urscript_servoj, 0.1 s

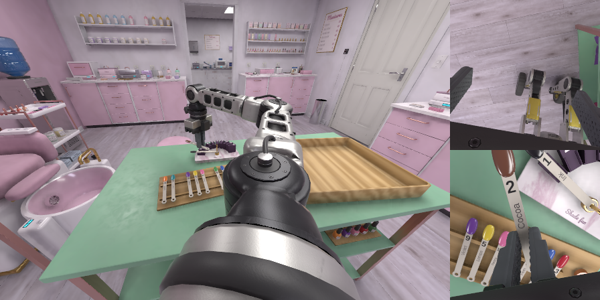R joints 86 97 -79 82 90 -97 6, 304 -610 117, 0 1 -100, -36 -93 -1, 11. L joints 147 38 -126 79 -50 103 -149, 439 260 354, 0 0 -100, 0 -100 0, 110. Torso joints 274. Base. Head -76 31. Camera 62 -87 430, 21 -83 -52, -97 -25 0
servoj([1.5005, 1.6988, -1.3856, 1.4373, 1.5792, -1.6863, 0.1072]) # right
rq_move(230) # right
servoj([2.5650, 0.6585, -2.2012, 1.3729, -0.8660, 1.7928, -2.5966]) # left
rq_move(0) # left
set_torso([0.274])
set_base([0.000, 0.000, 0.0000])
set_head([-1.3205, 0.5425])

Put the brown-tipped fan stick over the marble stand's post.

servoj([1.4907, 1.6328, -1.3799, 1.1833, 1.5372, -1.6776, -0.2786]) # right
rq_move(255) # right
servoj([2.5651, 0.6584, -2.2015, 1.3718, -0.8659, 1.7941, -2.5969]) # left
set_base([0.000, 0.000, -0.0004])
set_head([-1.3178, 0.5420])
